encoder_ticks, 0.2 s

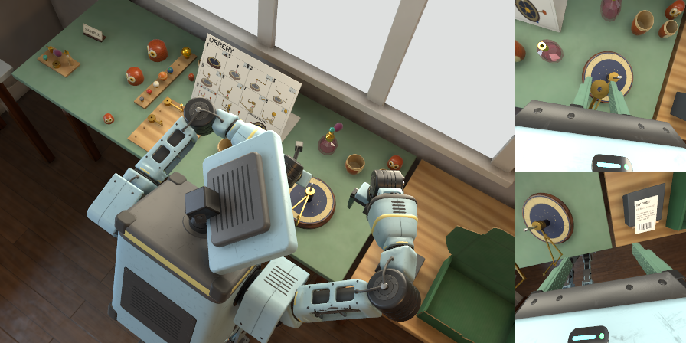R joints -2 133 31 106 127 -79 33, 447 -340 301, -1 0 -100, 0 -100 0, 110. L joints 127 1 -95 96 -103 88 99, 480 -77 216, 44 2 -90, 5 -100 0, 31. Torso joints 435. Base. Camera -224 -368 1635, 40 25 -88, 57 -82 2
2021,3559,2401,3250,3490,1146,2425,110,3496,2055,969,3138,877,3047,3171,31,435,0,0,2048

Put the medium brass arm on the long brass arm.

2019,3560,2401,3251,3490,1147,2425,110,3480,2002,958,3072,859,3002,3103,1,436,0,0,2048
